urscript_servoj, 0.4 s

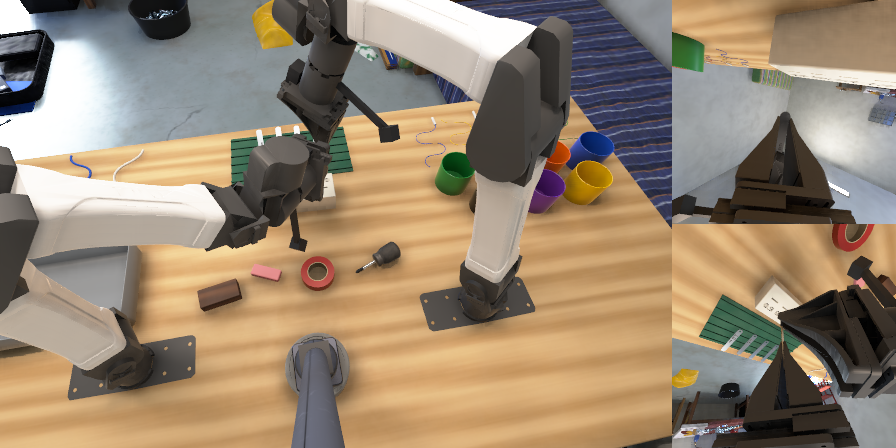R joints 36 16 76 73 77 -15, 338 -69 961, 7 32 -95, -79 59 14, 0. L joints 63 2 134 -25 117 10, 324 -61 909, 78 -54 -32, 57 82 0, 12. Camera -94 -12 1429, 50 -9 -86, -18 -98 0
servoj([0.6218, 0.2856, 1.3317, 1.2748, 1.3509, -0.2551]) # right
rq_move(255) # right
servoj([1.0954, 0.0412, 2.3410, -0.4424, 2.0349, 0.1682]) # left
rq_move(214) # left

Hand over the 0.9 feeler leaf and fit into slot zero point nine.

servoj([1.0954, 0.0412, 2.3424, -0.4448, 2.0349, 0.1682]) # left
rq_move(163) # left
